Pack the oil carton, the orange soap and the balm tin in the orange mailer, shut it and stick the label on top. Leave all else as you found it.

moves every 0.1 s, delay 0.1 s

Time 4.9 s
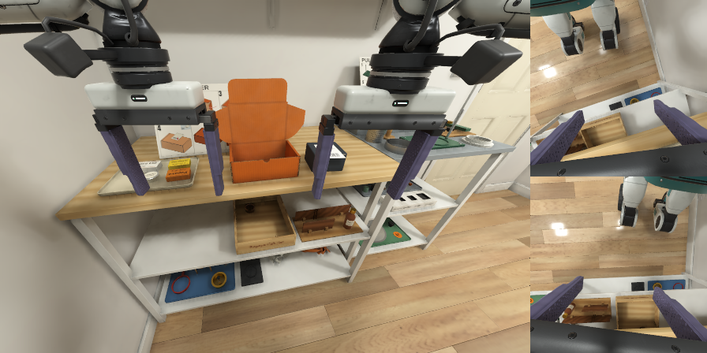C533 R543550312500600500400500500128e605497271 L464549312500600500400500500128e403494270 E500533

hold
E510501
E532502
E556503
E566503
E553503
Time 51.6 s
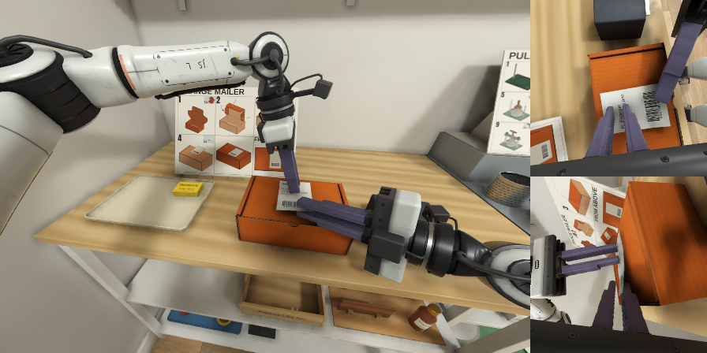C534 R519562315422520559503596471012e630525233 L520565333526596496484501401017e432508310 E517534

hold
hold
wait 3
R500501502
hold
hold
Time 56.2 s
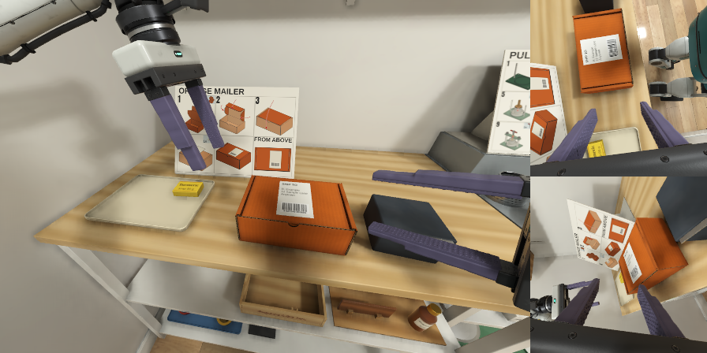C534 R542543298433531567506593464070e634522193 L476539325526597496485500401080e399506294 E517534

hold
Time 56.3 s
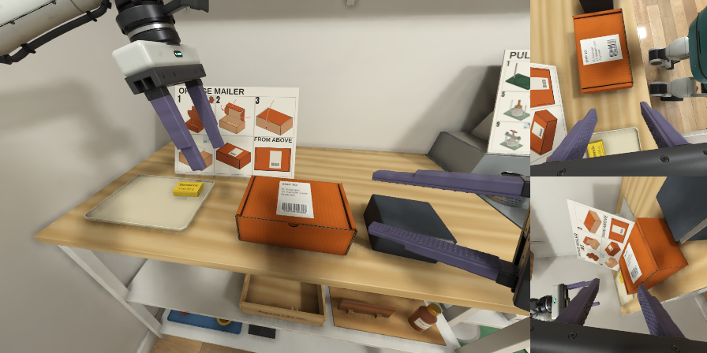C534 R542543298433531567506593464070e634522193 L476539325526597496485500401080e399506294 E517534

done
